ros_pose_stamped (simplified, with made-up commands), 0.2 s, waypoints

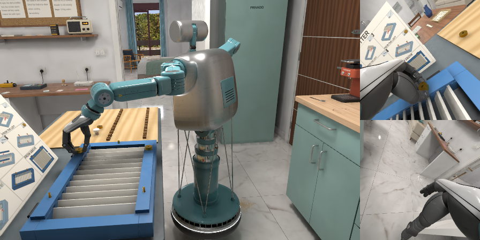R 261 -395 795, -8 0 -100, 100 0 -8, 96, tips 15 -12 123, 21 106 124, 4 106 125. L 105 802 949, 0 0 -100, -71 -70 0, 18, tips 15 -30 124, 21 -65 126, 3 -60 125. Base. Camera -653 1304 1340, 51 -79 -33, -84 -54 -2
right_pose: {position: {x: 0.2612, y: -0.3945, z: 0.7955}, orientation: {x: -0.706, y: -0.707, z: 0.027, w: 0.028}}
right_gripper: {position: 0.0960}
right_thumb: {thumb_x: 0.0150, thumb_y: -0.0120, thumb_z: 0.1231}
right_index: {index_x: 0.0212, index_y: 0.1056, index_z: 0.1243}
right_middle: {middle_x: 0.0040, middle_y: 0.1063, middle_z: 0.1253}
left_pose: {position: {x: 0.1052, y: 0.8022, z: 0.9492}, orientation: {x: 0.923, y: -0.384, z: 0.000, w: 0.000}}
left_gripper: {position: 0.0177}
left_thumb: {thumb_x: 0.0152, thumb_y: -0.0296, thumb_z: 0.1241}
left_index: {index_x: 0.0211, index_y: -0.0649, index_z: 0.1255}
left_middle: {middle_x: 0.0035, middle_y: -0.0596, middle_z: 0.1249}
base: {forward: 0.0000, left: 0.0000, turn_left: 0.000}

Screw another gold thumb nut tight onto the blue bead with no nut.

right_pose: {position: {x: 0.2613, y: -0.3945, z: 0.7957}, orientation: {x: -0.706, y: -0.707, z: 0.029, w: 0.029}}
left_pose: {position: {x: 0.1059, y: 0.8020, z: 0.9493}, orientation: {x: 0.790, y: -0.613, z: -0.002, w: 0.000}}
left_gripper: {position: 0.0186}
left_thumb: {thumb_x: 0.0151, thumb_y: -0.0282, thumb_z: 0.1242}
left_index: {index_x: 0.0209, index_y: -0.0663, index_z: 0.1257}
left_middle: {middle_x: 0.0039, middle_y: -0.0611, middle_z: 0.1249}
base: {forward: -0.0003, left: -0.0001, turn_left: 0.000}
